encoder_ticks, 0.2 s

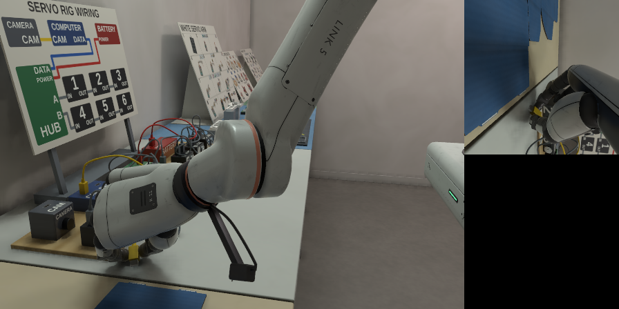R joints -40 46 100 101 -55 -88, 669 247 26, 30 -68 -67, 91 41 0, 0, tips 28 59 174, 31 91 179, 8 53 98, -14 52 85, -30 52 79. Torso joints 584. Base. Camera 402 775 344, 21 -94 -28, -98 -22 1
1590,2577,3184,3199,1419,1049,0,28,59,174,31,91,179,8,53,98,-14,52,85,-30,52,79,584,0,0,2048

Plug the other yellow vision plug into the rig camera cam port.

1593,2552,3192,3199,1429,1023,0,28,66,172,31,85,177,8,53,98,-14,51,86,-29,52,79,584,0,0,2048
